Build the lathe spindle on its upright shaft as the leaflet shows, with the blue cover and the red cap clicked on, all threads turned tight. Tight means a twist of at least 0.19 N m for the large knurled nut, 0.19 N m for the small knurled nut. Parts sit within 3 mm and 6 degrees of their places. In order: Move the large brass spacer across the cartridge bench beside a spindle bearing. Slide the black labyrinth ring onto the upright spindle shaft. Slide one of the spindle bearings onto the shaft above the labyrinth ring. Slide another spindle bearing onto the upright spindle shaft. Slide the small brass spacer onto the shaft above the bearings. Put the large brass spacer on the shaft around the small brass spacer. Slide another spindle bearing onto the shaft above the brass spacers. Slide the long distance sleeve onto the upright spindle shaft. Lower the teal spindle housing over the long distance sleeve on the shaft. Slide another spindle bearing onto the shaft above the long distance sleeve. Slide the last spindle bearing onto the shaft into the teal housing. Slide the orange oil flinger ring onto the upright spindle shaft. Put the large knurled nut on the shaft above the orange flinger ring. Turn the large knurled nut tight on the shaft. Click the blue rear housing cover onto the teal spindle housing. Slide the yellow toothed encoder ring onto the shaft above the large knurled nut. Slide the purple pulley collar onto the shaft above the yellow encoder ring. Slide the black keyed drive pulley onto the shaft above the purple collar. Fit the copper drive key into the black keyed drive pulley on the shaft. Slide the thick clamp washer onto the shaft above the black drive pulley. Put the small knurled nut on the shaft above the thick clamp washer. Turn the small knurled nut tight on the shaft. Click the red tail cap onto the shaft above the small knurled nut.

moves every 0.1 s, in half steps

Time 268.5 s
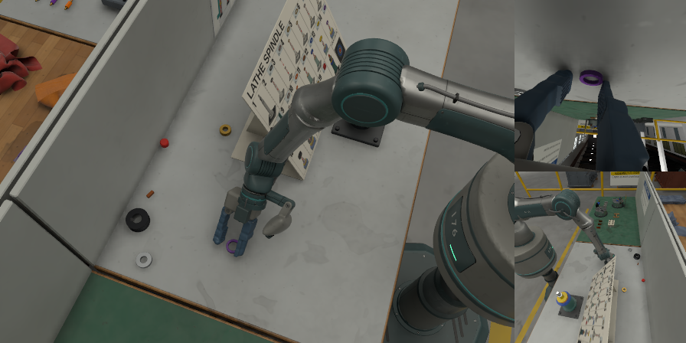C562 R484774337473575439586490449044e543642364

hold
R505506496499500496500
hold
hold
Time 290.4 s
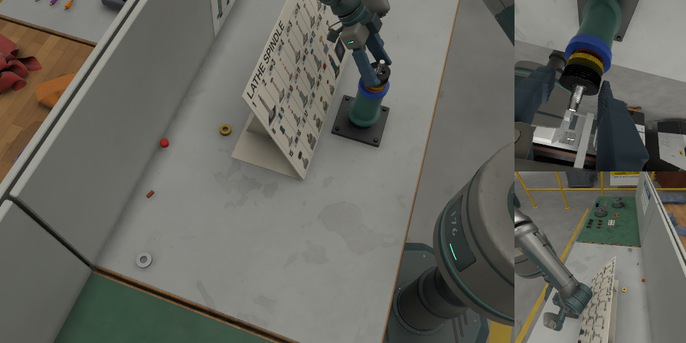C562 R579724443559575472542501591067e583612406

R490476502
R476456509
R455442512503494501500
R438438513503484501500
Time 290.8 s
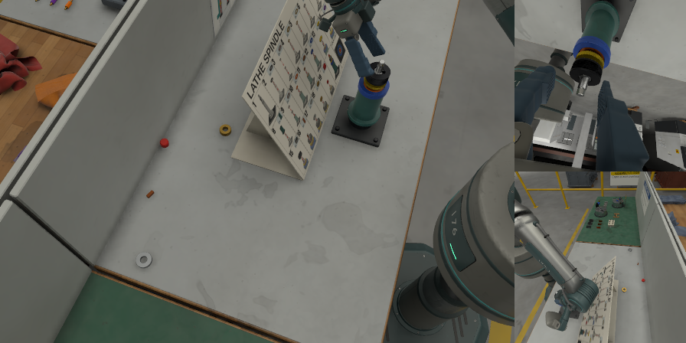C562 R571715445560576475539500592067e581610404

R416440507505472502500
R398446498505460502500
R391450492507454502500
R389454486509452502500
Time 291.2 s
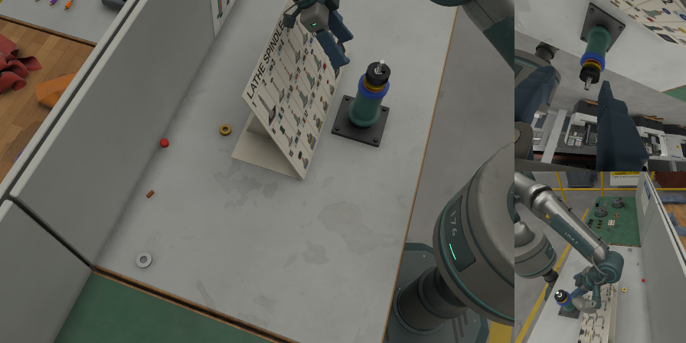C562 R549704445563577497510496599067e572609394

R389456482509452504500
R389460479509454505500
R389462474508454504500
R389466471508452504500
